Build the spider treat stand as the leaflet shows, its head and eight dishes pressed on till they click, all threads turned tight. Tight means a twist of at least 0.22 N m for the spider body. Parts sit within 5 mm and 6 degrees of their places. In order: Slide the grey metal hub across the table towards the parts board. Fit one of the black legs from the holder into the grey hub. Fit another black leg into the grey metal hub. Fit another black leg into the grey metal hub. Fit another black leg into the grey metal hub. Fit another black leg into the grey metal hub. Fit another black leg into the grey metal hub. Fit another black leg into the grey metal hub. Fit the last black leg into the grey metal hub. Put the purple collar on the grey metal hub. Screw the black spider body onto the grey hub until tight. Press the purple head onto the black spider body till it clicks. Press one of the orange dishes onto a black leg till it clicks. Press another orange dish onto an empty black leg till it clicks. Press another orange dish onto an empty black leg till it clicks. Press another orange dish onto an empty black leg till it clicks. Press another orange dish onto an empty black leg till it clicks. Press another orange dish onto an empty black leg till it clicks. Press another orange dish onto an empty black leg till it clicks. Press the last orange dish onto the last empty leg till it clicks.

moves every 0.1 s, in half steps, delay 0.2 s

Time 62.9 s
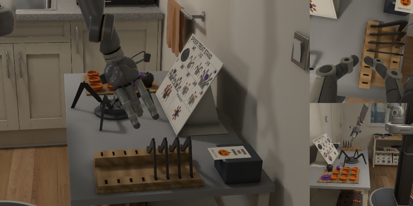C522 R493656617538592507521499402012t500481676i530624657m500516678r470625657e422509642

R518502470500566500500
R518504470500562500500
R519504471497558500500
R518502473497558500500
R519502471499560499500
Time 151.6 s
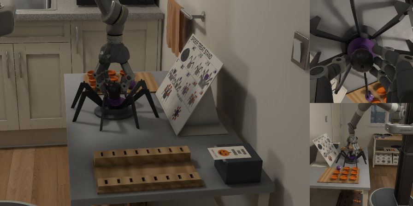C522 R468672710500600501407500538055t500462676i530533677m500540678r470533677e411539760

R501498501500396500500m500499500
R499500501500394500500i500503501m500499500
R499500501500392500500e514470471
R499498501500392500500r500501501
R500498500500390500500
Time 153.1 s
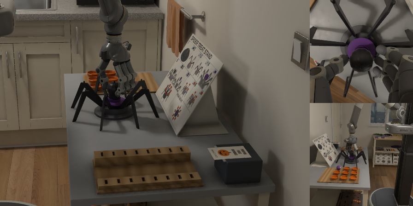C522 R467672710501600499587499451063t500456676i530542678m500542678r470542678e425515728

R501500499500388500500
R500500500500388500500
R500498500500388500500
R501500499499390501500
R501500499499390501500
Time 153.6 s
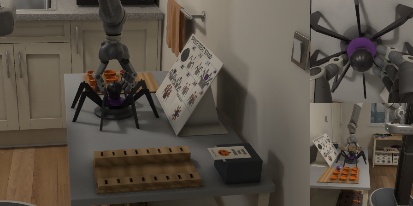C522 R467672710502600500585499553063t500456676i530542678m500542678r470542678e430511713

R501500501500390500500
R500500500500388500500
R500500500500388500500e509502464
R500500500500390500500
R500500500500390500500
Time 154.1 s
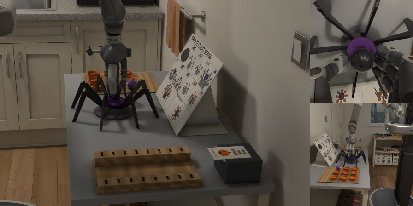C522 R467672710501600501482500598063t500456676i530542678m500542678r470542678e433510700

R500500500500388500500
R501500501500388500500
R501500501500390500500e508506466
R500500500500390500500
R499500501500402500500
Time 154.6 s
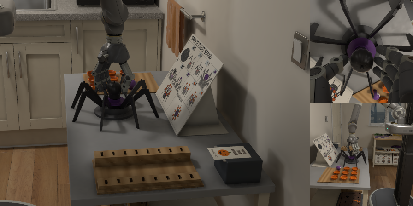C522 R468672710500600501405500531063t500456676i530542678m500542678r470542678e436511689

R500500500500446500500
R500500500500484500500
hold
hold
R500500500500496500500t500505500i500495500m500495500r500495500
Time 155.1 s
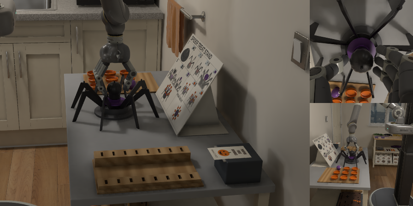C522 R468672710499600501403500475063t500456676i530542678m500542678r470542678e437512684

R500500500500492500500
R500500500500500500500t500505500i500495500m500495500r500495500
R500500500500516500500t500505500i500495500m500495500r500495500
R500500500500552500500t500507499i500496499m500496499r500496499
R500500500500588500500t500515496i500492498m500492498r500492498
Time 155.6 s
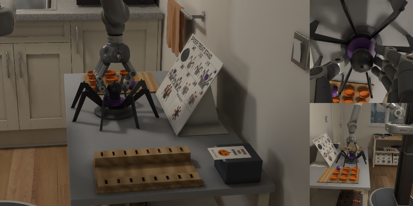C522 R468672710499600501403499474054t500461676i530538678m500538678r470537678e437512685

R500500500500606500500t500520494i500491497m500489497r500490497
R499498499500610500500t500515496i500494499m500490498r500494499
R497498500500608500500t500513497i500496500m500489498r500496500
R497498500500608500500t500508499i500500501m500490499r500501501e491494544
R497498500500608500500t500505499i500502501m500492499r500502501
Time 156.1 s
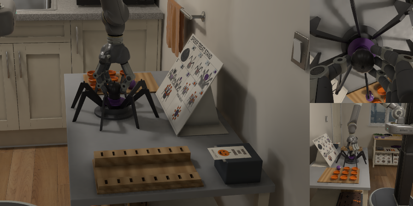C522 R468672710500600501413499549049t500466675i530528676m500538678r470527676e435511691

R499498501500606500500t500503500i500504501m500493499r500504501
R499498501500608500500t500502500i500504501r500504501
R499498501500608500500t500501500m500494500
R500500500500608500500i500503500m500495499r500502500
R500500500500606500500t500501499r500502500
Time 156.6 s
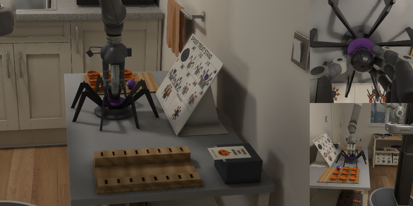C522 R467672710501600501508499600051t500464676i530531678m500538678r470531678e433510704

R500500500500606500500t500501500m500496499e486504550
R500500500500608500500
R500500500500608500500t500504499i500499500m500494499r500499500
R500500500500606500500t500507499i500498500m500493499r500498500
R500500500500606500500
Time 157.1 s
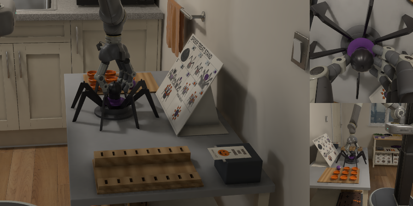C522 R467672710501600500585499553052t500463676i530533678m500538678r470533678e430511714

R500500500500608500500
R500500500500608500500t500505499m500495499
R501500499500606500500t500504499i500501500r500501500
R501500499500606500500t500503499m500496499
R501500499500608500500t500502499i500502500r500502500
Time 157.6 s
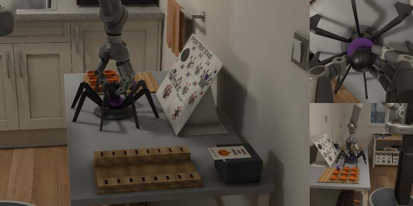C522 R467672710500600499583500445051t500463676i530531678m500537678r470531678e425516730

R500500500500608500500e476532560
R500500500499606501500t500506499i500499500m500496500r500500499
R500500500499606501500t500509499i500498500m500495500r500498500
R501500499500608500500t500512498i500496500m500493499r500496500
R501500499500608500500t500510498r500497500
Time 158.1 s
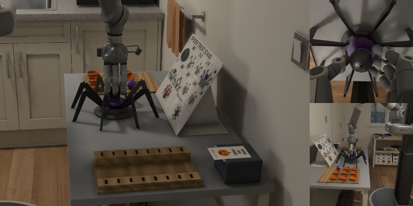C522 R467672710499600500506500400052t500462676i530533678m500537678r470532678e420522742

R500500497499600499500t500507499i500499500m500494499r500499500
R500500497499562499500t500505499i500502500m500495499r500502500
Rt500503499
Rt500502499i500503500m500496499r500503500
hold
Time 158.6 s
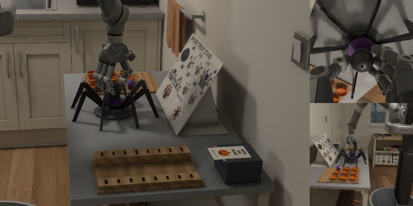C522 R468672711499600500426500433051t500464676i530530678m500537679r470530677e416530751

Rt500505499i500501500m500495499r500501500
Rt500514497i500495499m500490498r500495499
Rt500524493i500489498m500485497r500489498
Rt500530489i500486496m500481495r500486496
R497498497500504500500i500490497m500480495r500490497
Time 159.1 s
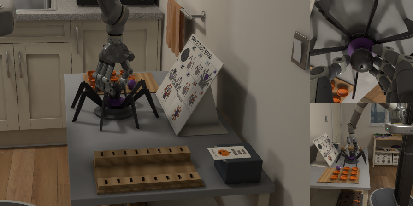C522 R468672711499600500426500433050t500464676i530530677m500537678r470530677e416530751

R497498497500528500500t500530489i500492498m500476494r500493498
R497498494500552500500m500475494r500494499
R496498496500564500500
R496498496500566500500
R497498497501556499500
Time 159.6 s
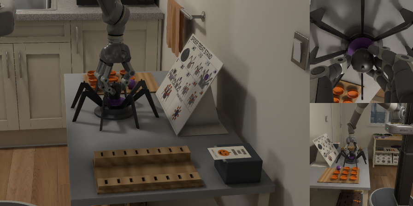C522 R468672711499600500408499461048t500466675i530523676m500538678r470522676e414533754

R497498497501542499500
R497498497500524500500
R496498499500510500500
hold
hold
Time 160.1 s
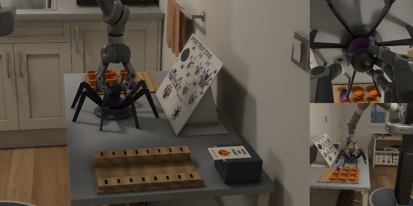C522 R468672711499600501400499491048t500466675i530523676m500538678r470522676e413535756

Rt500515496i500497499m500487498r500497499
Rt500501500i500499500m500499500r500500501
Rt500499500i500502500m500501500r500502500
Rt500498500i500503500m500503500r500503500
Rt500497500i500505500m500504500r500504500
Rt500493500i500514501m500507500r500514501
Rt500490500i500516502r500516502
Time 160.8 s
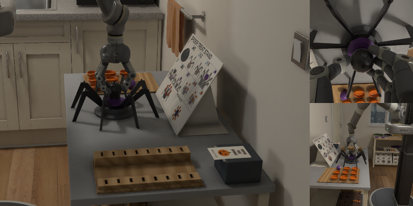C522 R468672710499600501400499491053t500463676i530524676m500540679r470524676e413535756

Rm500501500
Rt500497500m500498500r500507501
Ri500503500r500503500
R500486500m500498499r500502500
R500462500t500501500i500501500e484478502
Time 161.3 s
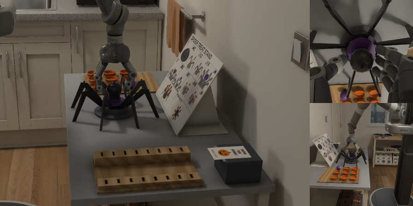C522 R468672710499600501400500492067t500454676i530541678m500544679r470541678e413535756

R502440507500492500500
R503426523500478500500
R508434544500458500500
R513460562499438501500
R516482576499426501500
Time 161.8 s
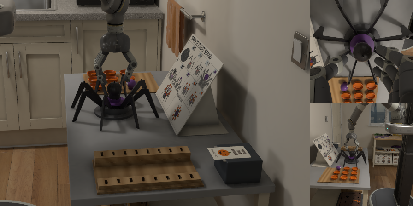C522 R468660713500600501401500484064t500455676i530542678m500542678r470542678e407527756

R517494577500424500500
R514500577500424500500
R516504576500424500500
R516508579500424500500
R516512579501426499500
